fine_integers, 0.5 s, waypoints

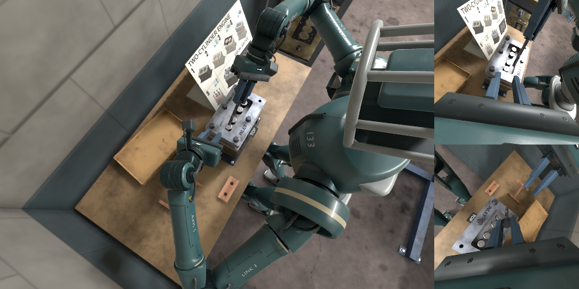R 345 20 342, 0 59 -81, 59 65 48, 16. L 360 156 319, 7 -77 -64, -98 -18 11, 25. Base. Camera 230 339 898, 17 -27 -95, -86 -52 -1
34549,2026,34210,-8814,-26716,-8783,1639,36019,15553,31890,18722,-14800,7713,2546,0,0,0

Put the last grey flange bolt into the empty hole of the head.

33198,-3467,35210,3003,-31101,-5022,0,37888,20190,30890,25157,-10842,5558,2546,-54,0,0
